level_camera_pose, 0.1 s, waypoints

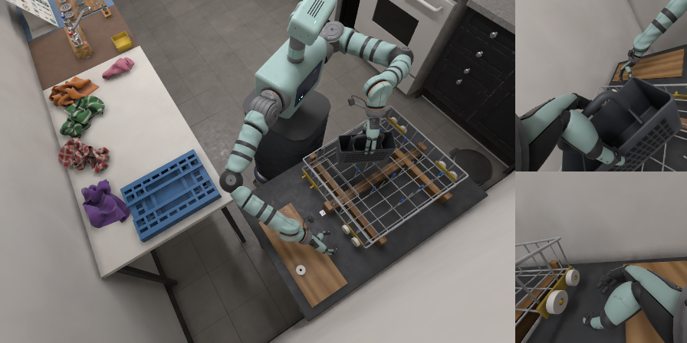R 188 1184 266, 72 58 38, 39 13 -91, 44, tips 12 11 104, 20 68 105, 5 68 105. L 317 946 573, 0 100 0, -2 0 100, 72, tips 13 3 105, 20 -84 106, 6 -81 105. Base. Camera 2101, -9 89 44, 100 10 0
R547796316572558538539513409044t500500500i500500500m500500500 L579736393500600500498500600072t500500500i500500500m500500500 B500500500

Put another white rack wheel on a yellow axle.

R542794312557576531536511407045t500499500 L580736394500600500498500600058t501483501i499505501m500508500
